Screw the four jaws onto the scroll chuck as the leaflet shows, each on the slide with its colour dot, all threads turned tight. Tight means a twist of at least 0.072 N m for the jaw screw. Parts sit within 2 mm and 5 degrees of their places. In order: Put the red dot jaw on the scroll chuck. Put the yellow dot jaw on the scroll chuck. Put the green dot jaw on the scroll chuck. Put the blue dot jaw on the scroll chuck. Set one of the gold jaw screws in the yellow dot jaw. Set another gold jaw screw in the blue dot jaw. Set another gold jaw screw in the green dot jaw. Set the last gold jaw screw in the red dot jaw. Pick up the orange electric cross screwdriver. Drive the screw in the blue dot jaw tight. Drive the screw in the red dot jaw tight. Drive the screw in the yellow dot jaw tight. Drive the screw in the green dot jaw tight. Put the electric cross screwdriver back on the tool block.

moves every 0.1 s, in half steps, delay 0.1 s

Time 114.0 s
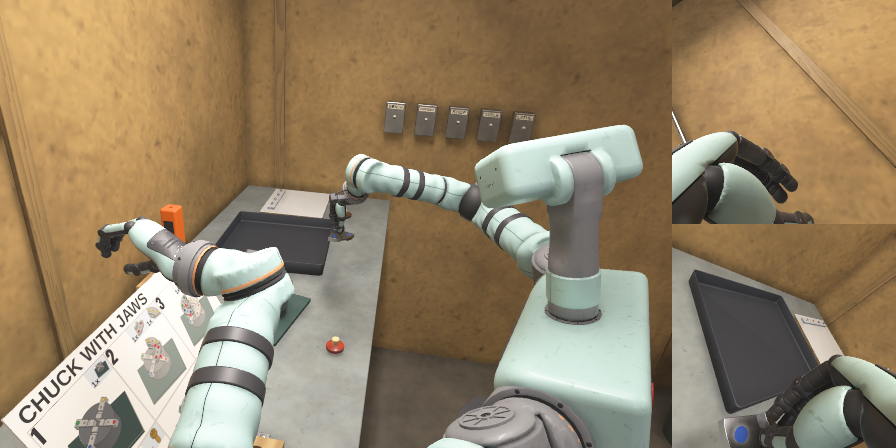C525 R508625510500600499458501591004t513531605i518548605m504548605e591598501 L436577375425558533559581493020t513477605i517444605m503445605e488597289

E625502
E625502
E610502
E580502
hold
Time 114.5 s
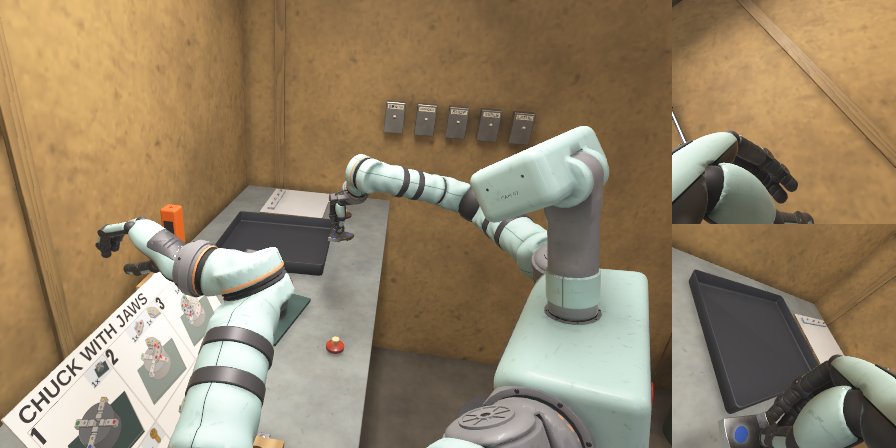C525 R508625510500600499458501591004t513531605i518548605m504548605e591598501 L436577375425558533559581493020t513477605i517444605m503445605e488597289

hold
hold
hold
hold
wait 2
R490496488
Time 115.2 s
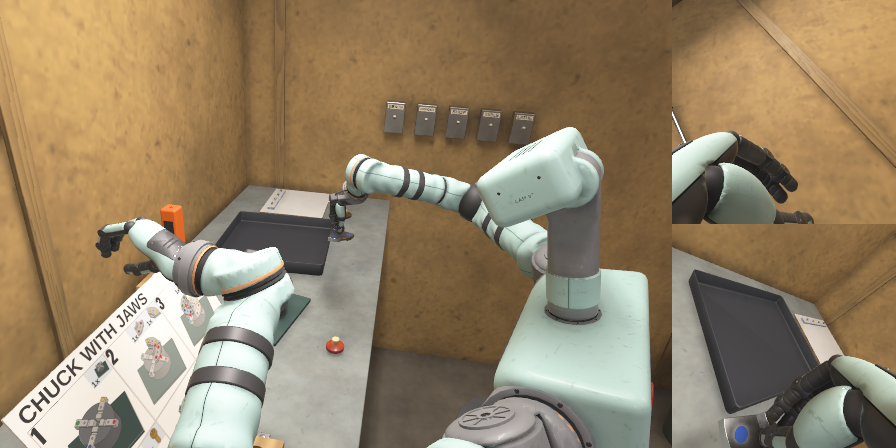C525 R508625510500600499458501591004t513531605i518548605m504548605e591598501 L436577375425558533559581493020t513477605i517444605m503445605e488597289

R476494475
R456494459499500498500
R438494443499502498500
R426494431498502497500t503513495i500493498
R421492428498502497500
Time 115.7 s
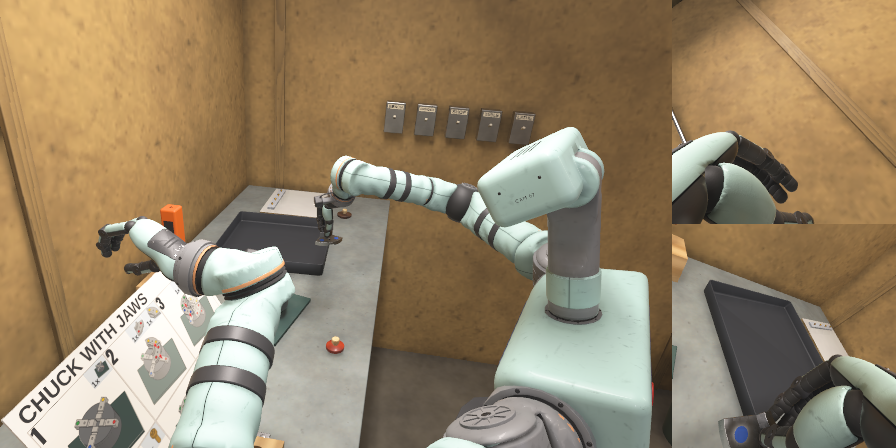C525 R496625500502600498459502591004t513531605i518548605m504548605e575597493 L436577376425558533559581493020t513477605i517444605m503445605e488597289

R420492426498502497500
R420496426496502498500
R425508430496502498500
R432522437499502498500
R451544455500502500500
